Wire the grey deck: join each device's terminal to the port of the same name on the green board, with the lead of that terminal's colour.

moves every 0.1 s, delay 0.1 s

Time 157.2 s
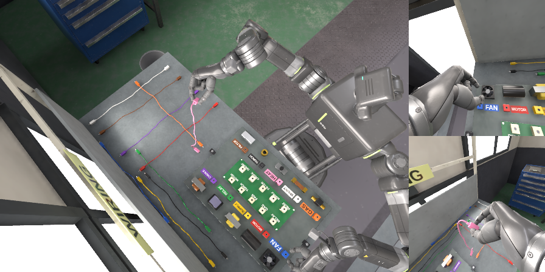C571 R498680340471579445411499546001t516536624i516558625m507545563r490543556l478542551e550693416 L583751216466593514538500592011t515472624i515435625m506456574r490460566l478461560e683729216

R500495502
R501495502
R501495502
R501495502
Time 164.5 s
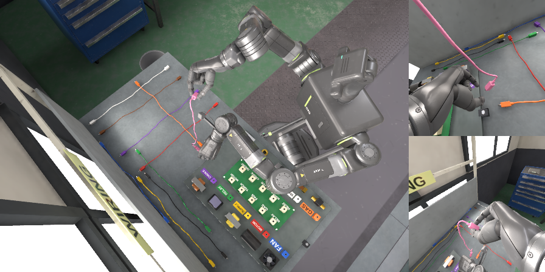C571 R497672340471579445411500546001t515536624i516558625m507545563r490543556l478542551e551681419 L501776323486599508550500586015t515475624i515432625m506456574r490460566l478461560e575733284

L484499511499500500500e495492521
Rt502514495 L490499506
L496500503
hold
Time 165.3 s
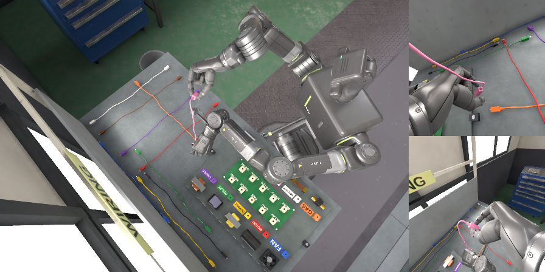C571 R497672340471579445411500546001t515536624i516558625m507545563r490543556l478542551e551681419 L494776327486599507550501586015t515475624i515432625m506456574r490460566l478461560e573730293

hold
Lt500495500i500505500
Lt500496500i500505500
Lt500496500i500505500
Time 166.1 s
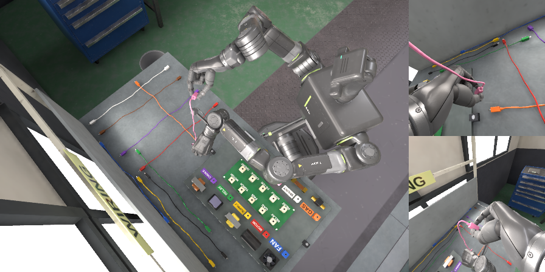C571 R497672340471579445411500546001t515536624i516558625m507545563r490543556l478542551e551681419 L494776327486599507550501586002t515466625i516440626m506456574r490460566l478461560e573730293

Lt502483493i503517493
Lm500500497r500500497
L502499501m500500497r500500497l501500497
Lm500500497r500500497
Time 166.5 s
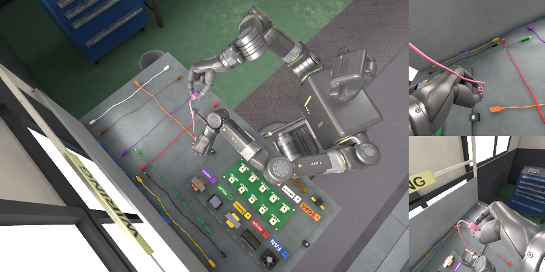C571 R497672340471579445411500546001t515536624i516558625m507545563r490543556l478542551e551681419 L494776327486599507550501586000t515464624i517442625m506456571r490460563l479461557e573730293

Lm500500497r500500497
Lm500500497r500500497l500500498
hold
Lt503484495m500500497r500499497l500499498
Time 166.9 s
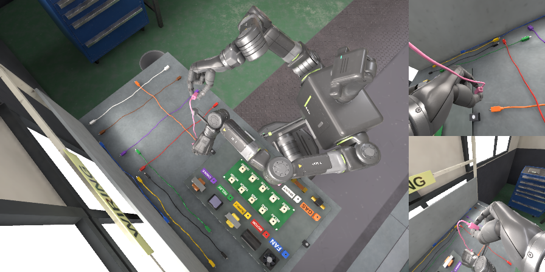C571 R497672340471579445411500546001t515536624i516558625m507545563r490543556l478542551e551681419 L495776327486599507550501586000t515464624i517442625m506456567r490460559l479461554e573730292

hold
Lm500500497l500499499
hold
L501499501m500499498r499499499l500499499
R501502502502499499500 L501497500
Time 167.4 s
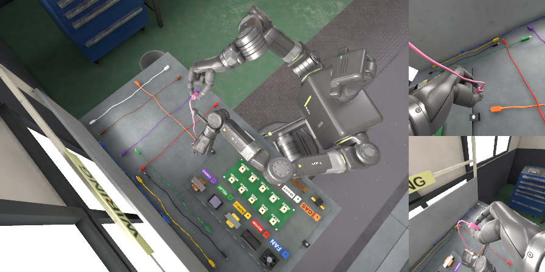C571 R497672340471579445411500546001t515536624i516558625m507545563r490543556l478542551e551681419 L495776327486599507550501586000t515464624i517442625m506456564r490459557l479460552e573730292

R500505502504497498500 L503493499
R498509503511493495500 L508491494499502498500t503484494r500498499l500499499
R496513505517490493500 L513490489498503496500
R494514507522487492500 L518491485497504495500
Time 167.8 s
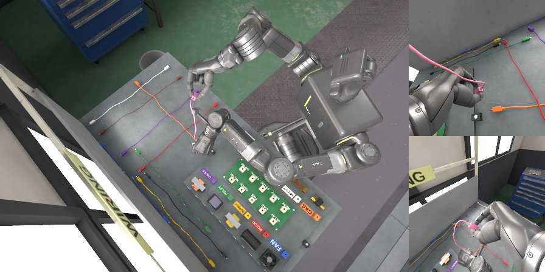C571 R497674341477583450409500542001t515536624i516558625m507545563r490543556l478542551e551681417 L496774326487599507551501586001t516464624i517442625m506455563r490458556l478459551e574729291

R493516508525486492500 L520493482496505494500
R493516509526486493500 L521495481496505493500
R493519509527485494500 L522496481496505493500e508495478
R492522510527485496500 L523497481496505493500e509495477
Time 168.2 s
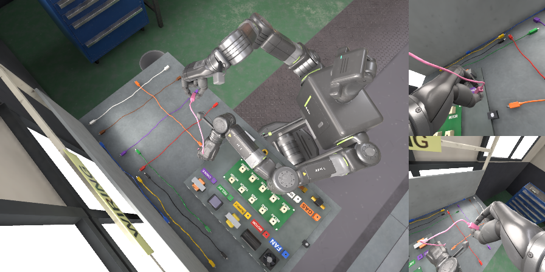C571 R495681344494597478403500524001t515536624i516558625m507545563r490543556l478542551e552680409 L503771318495600502556501583001t516464624i517442625m506455563r490457556l478458551e576727282

R492524510528485498500 L522498481496505494500e510496477
R493527509527485499500t503514496 L522499481496505494500
R493529508527485500500 L522499481495505494500
R495531507527485502500 L523500481495506493500
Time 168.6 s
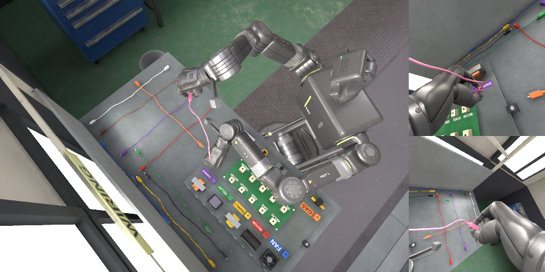C571 R491691349500599516400500503001t516535624i516558625m507545563r490543556l478542551e551681402 L513771309503600497562500578001t516464624i517442625m506455563r490457556l478458551e580724272

R496532506527485503500e494509494 L523499481495506493500e513491480
R498533504527485505500e495509496 L523499480495505494500e515484481
R499534503527486506500e494510496 L523499481494505494500e514487481
R501535501526486507500e494511496 L523500481494505494500e514491482
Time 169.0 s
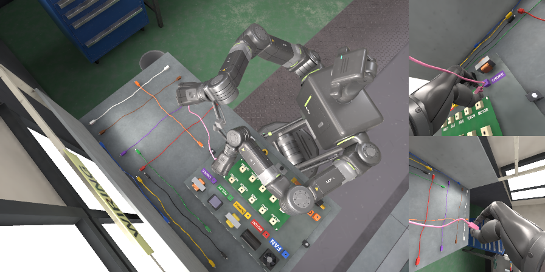C571 R489704352490585552402500481001t517535624i516558625m507545563r490543556l478542551e549684402 L522770300512599489568500573001t516464624i517442625m506455563r490457556l478458551e585720264

R502533499525485508500 L523499481494505494500e515487483
R505529497524485510500t501515495i503484494 L523499481495505495500e516485484
R506527497524485511500 L524499480495506494500t501484494i502517493e516493483
R507520497523486512500 L523499481494506494500e516496483
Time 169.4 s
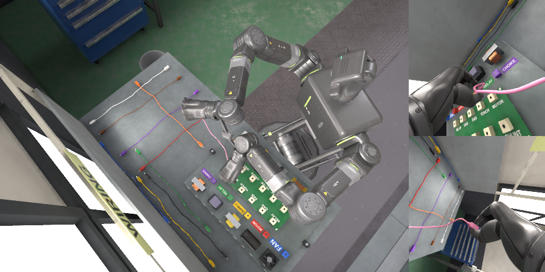C571 R488716352468558575408500461001t517535624i516558625m507545563r490543556l478542551e547688403 L531771291518596480574500568001t516464624i517442625m506455563r490457556l478458551e591715257

R506516498522486512500 L522500482494505495500e515499484
R504509500518488511500 L518500485495504496500e514492488
R501504504514491509500 L515500488496503497500e513488491
R500501504508495506500 L509499494497502498500e508489496
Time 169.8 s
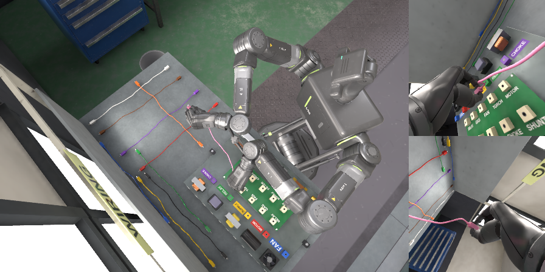C571 R489722351446527580417500444001t517535624i516558625m507545563r490543556l478542551e547688402 L540771283522593471579500562001t515464624i517442625m506455563r490457556l478458551e597712251

R500500504504497504500 L505499498e504498497
R500500502
hold
hold
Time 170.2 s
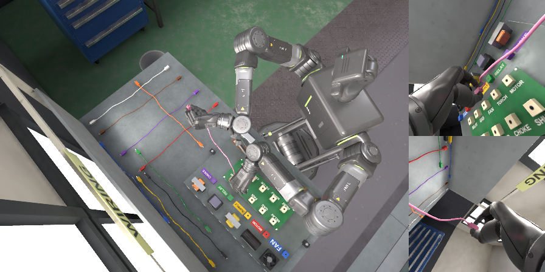C571 R489722351440516578421500439001t517535624i516558625m507545563r490543556l478542551e547687403 L543771280524592468580500560001t515464624i517442625m506455563r490457556l478458551e599709250

hold
hold
L501499501
hold
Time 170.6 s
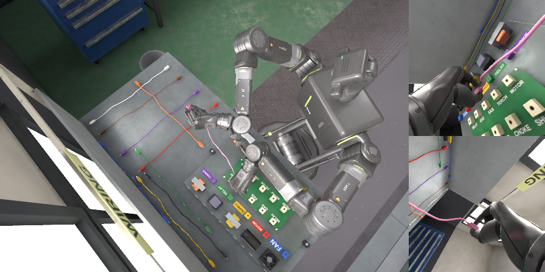C571 R489722351440516578421500439001t517535624i516558625m507545563r490543556l478542551e547687403 L542771280524592469580500560001t515464624i517442625m506455563r490457556l478458551e599709250

hold
R500499503 L502500500
R498497506 L504502497
R495494509 L506504495
R494493510 L508505493
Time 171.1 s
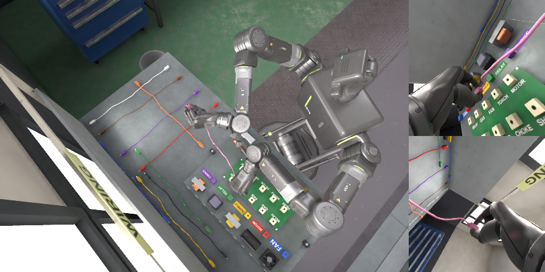C571 R488721352440517578421500439001t517535624i516558625m507545563r490543556l478542551e547687404 L543771279524592469580500561001t515464624i517442625m506455563r490457556l478458551e600710249

R494493511 L508506492
R494494511 L508506492
R494494510 L507505494
R496495508 L506503495
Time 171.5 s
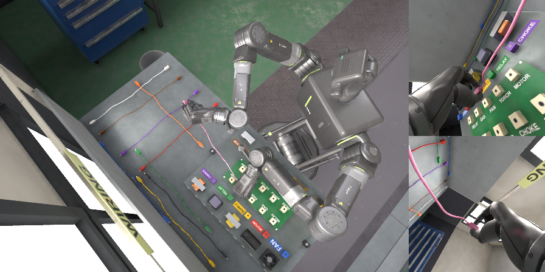C571 R485719356440517578421500439001t517535624i516558625m507545563r490543556l478542551e547686408 L546774275524592468580500560001t515464624i517442625m506455563r490457556l478458551e603711246

R498496506 L504502497
R499498504
hold
hold
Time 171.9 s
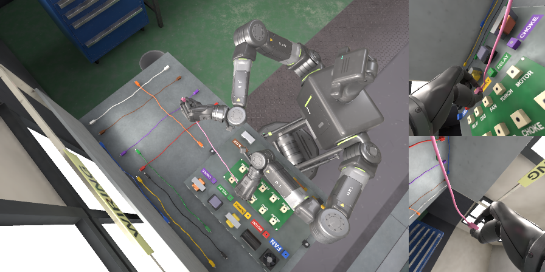C571 R484718358440517578421500439001t517535624i516558625m507545563r490543556l478542551e547686410 L547775274524592469580500560001t515464624i517442625m506455563r490457556l478458551e604712245

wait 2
R501499502 L501499501
L501500500
hold
R500499503
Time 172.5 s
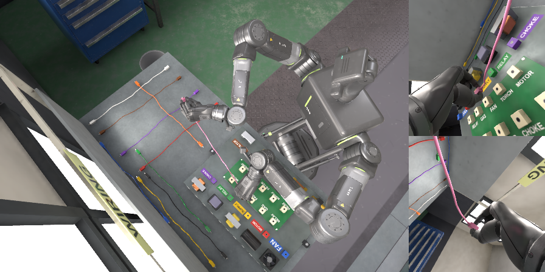C571 R484718358440517578421500439001t517535624i516558625m507545563r490543556l478542551e547686410 L547775274524592469580500561001t515464624i517442625m506455563r490457556l478458551e604712245

R500498503t500515494 L502500501
R500498503 L502500500
R500499503
R500499503 L501500500
